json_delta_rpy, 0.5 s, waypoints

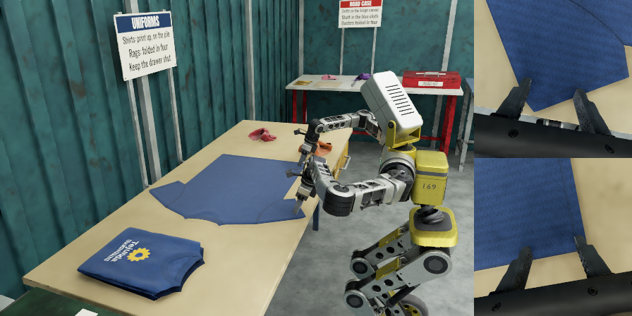R 498 -263 853, 34 -1 -94, -3 -100 0, 60. L 406 202 852, 34 0 -94, -3 -100 -1, 60. Base. Camera 90 1535 1620, 37 -85 -37, -93 -37 -5

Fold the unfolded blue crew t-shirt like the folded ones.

{"right": {"position": {"x": 1.4, "y": -0.8, "z": -5.0}, "rotation": {"roll": 0.5, "pitch": -0.2, "yaw": -0.2}}, "left": {"position": {"x": 1.9, "y": 0.7, "z": -3.5}, "rotation": {"roll": -0.3, "pitch": 0.2, "yaw": 0.0}}}
